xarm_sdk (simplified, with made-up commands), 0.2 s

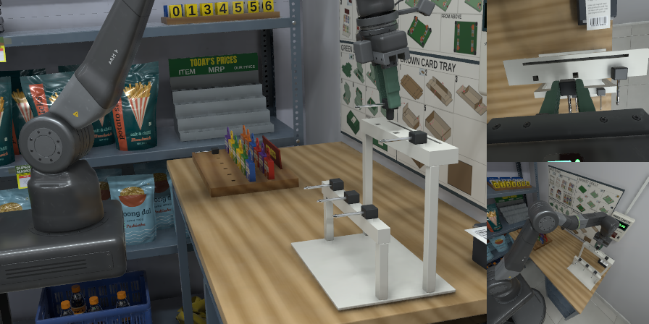R 664 -270 314, 17 0 -99, -1 -100 0, 23. Base. Camera 200 -1248 504, 19 95 -27, 98 -21 -6
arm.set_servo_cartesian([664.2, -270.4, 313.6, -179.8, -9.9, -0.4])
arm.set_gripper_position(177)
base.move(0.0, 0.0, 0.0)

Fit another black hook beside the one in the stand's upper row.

arm.set_servo_cartesian([667.6, -286.7, 304.4, -180.0, -10.0, -0.4])
arm.set_gripper_position(0)
